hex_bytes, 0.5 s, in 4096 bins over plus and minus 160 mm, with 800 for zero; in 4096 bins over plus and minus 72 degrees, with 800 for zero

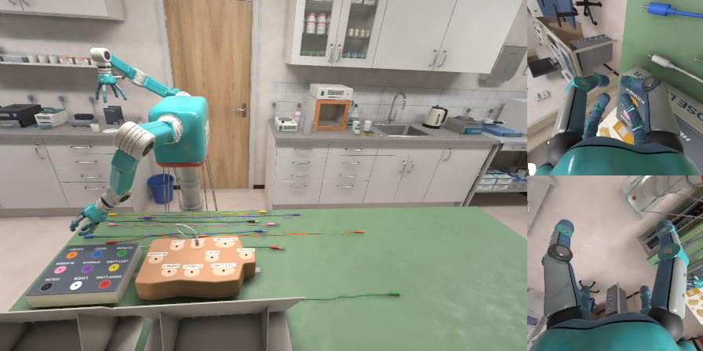R -833 289 1395, 1 100 0, 12 0 -99, 126, tips 0 -73 123, 72 0 123, 0 72 123, -72 0 123. L -686 657 741, -71 64 -29, 25 61 75, 26, tips 0 20 123, 20 0 123, 0 -20 123, -20 0 123. Base. Camera 1625, 2 47 88, 100 -5 0

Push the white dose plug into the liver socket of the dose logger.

80080080080080080000080080080080080080080080080080080080073498E92D81E7E17E0D088007FA8067F180080080080D80080F800800800800800
